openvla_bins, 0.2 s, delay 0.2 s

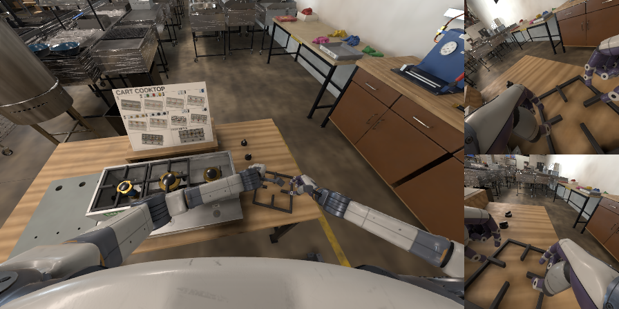R 273 154 717, -45 41 79, 26 -79 56, 17, tips 16 24 125, 15 69 125, 6 43 74, -10 40 66, -21 39 60. L 143 124 737, 22 61 76, -26 79 -56, 17, tips 15 -24 124, 15 -70 125, 6 -43 74, -10 -40 66, -21 -39 59. Base. Head 0 52. Camera 1524, 0 -62 -79

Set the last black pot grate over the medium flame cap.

128 131 133 123 129 127 47 128 128 128 128 128 128 128 128 128 128 128 128 128 128 128 128 132 133 124 128 128 46 128 128 128 128 128 128 128 128 128 128 128 128 128 128 128 128 128 128 128 128
